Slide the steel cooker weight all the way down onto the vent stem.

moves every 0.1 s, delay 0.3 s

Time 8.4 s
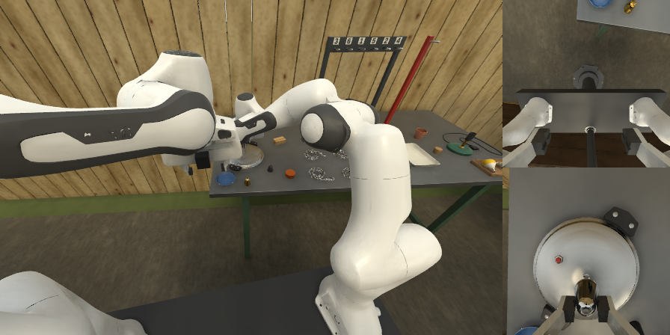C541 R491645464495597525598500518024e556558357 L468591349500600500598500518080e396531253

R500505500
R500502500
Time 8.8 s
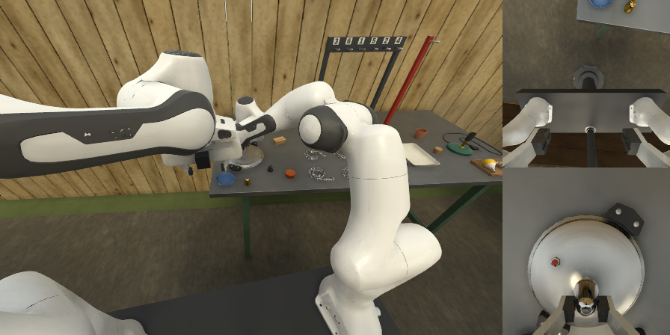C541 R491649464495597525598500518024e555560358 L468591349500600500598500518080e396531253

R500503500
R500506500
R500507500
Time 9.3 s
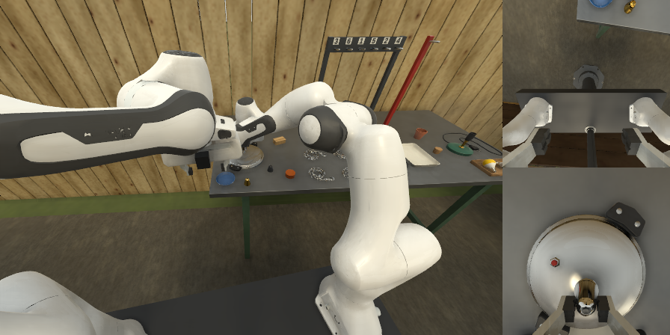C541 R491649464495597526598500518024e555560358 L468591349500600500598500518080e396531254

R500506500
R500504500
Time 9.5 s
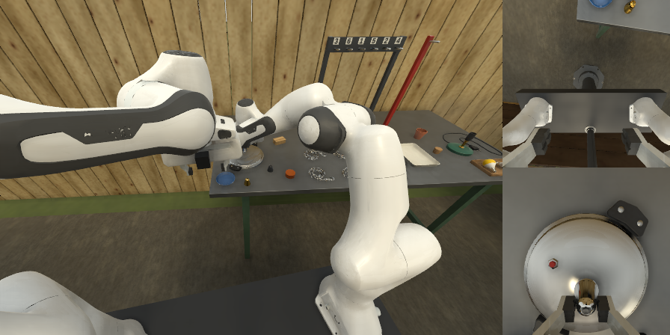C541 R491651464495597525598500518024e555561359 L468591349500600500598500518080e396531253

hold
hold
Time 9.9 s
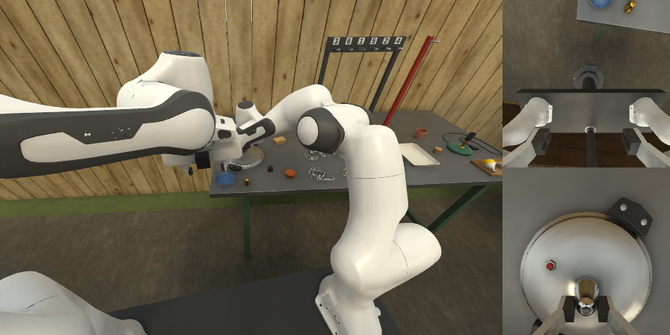C541 R491653464495597526598500518024e554561359 L468591349500600500598500518080e396531254

hold
hold
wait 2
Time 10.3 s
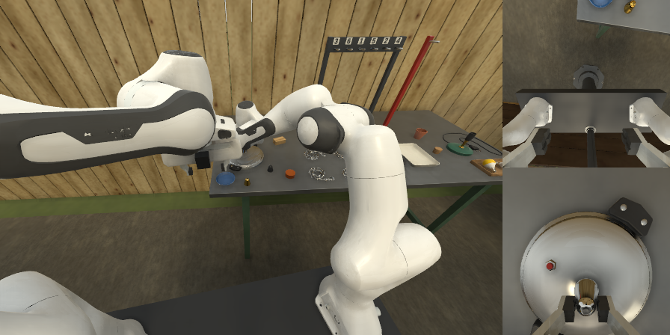C541 R491653464495597526598500518028e554561359 L468591349500600500598500518080e396531254

R500495499
R501486496
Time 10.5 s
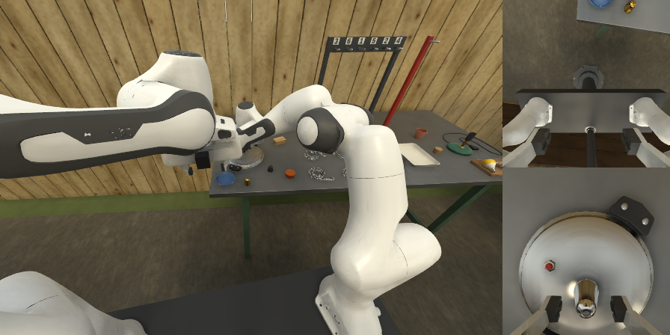C541 R491654464495597526598500518055e554562360 L468591349500600500598500518080e396531253

R501475493
R501466491e509483488
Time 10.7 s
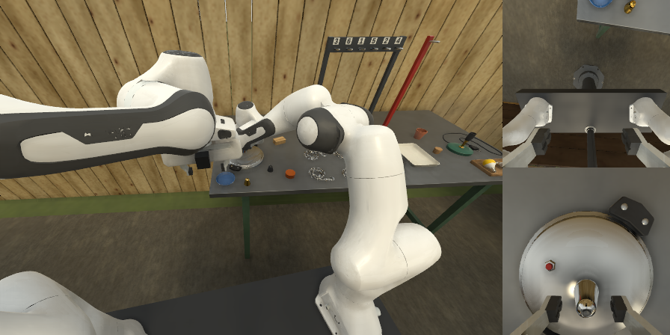C541 R491654464495597526598500518055e554562360 L468591349500600500598500518080e396531253

R502464491
R503465492
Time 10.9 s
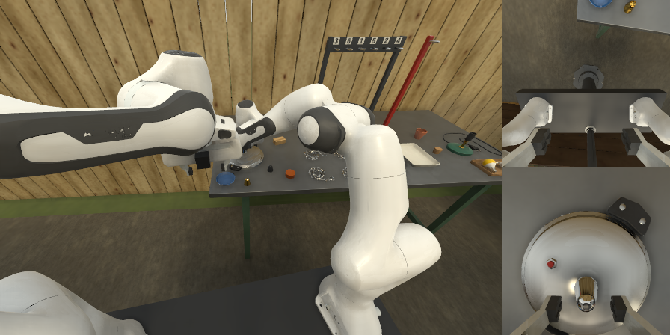C541 R491651463495597526598500518055e555560358 L468591349500600500598500518080e396531253

R501470492
R500476493
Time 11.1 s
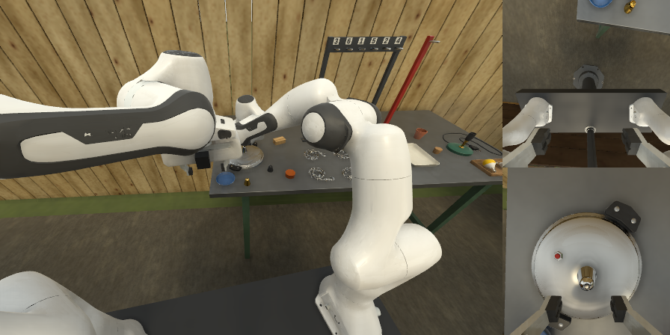C541 R491644461495596526598500518055e557556355 L468591349500600500598500518080e396531253

R501485496
R501494499
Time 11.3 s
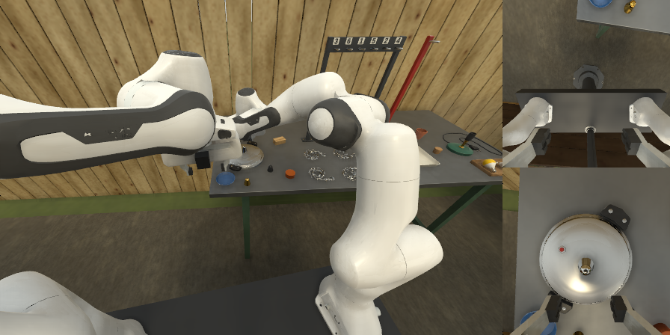C541 R492636459495596526598500518055e558553352 L468591349500600500598500518080e396531253

hold
hold
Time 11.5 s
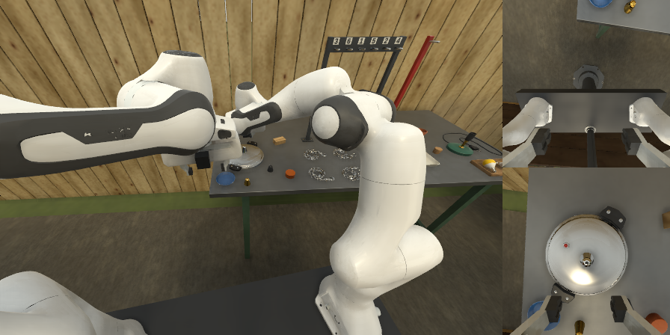C541 R492630458495596526598500518055e559550350 L468591349500600500598500518080e396531254

hold
hold
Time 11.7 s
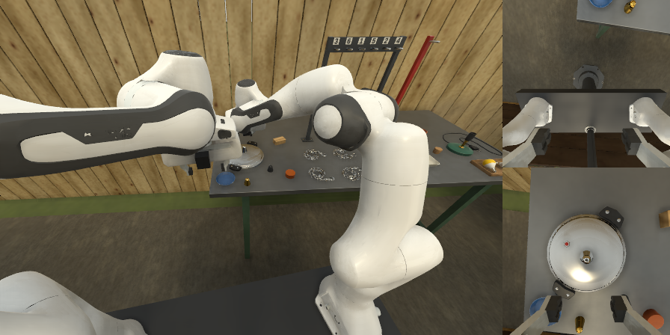C541 R492629457495597526598500518055e559550349 L468591349500600500598500518080e396531254

hold
hold
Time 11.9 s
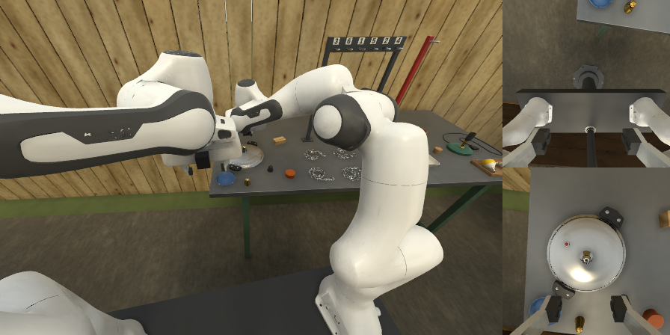C541 R492629457495597526598500518055e559550349 L468591349500600500598500518080e396531253

hold
hold
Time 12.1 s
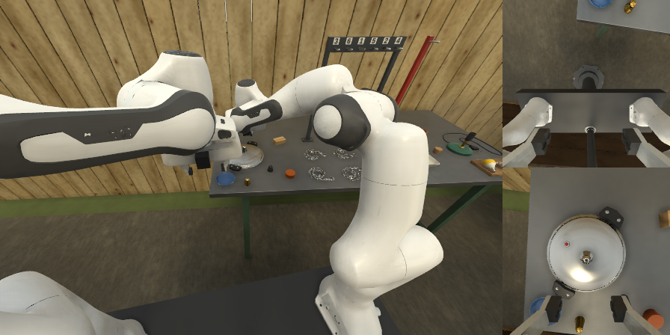C541 R492629457495597526598500518055e559550349 L468591349500600500598500518080e396531253

hold
hold
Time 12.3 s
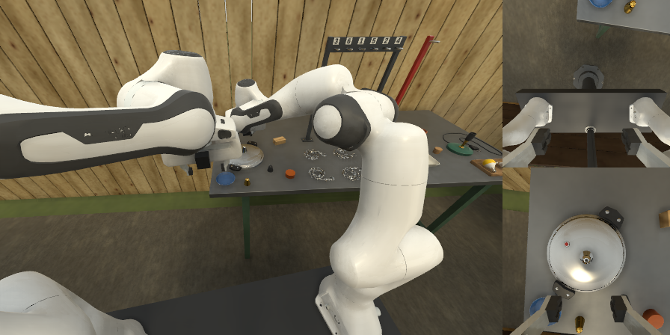C541 R492629457495597526598500518055e559550349 L468591349500600500598500518080e396531253

hold
hold
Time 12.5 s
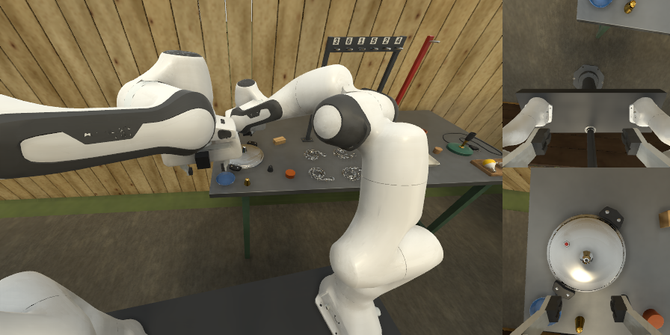C541 R492629457495597526598500518055e559550349 L468591349500600500598500518080e396531253

done
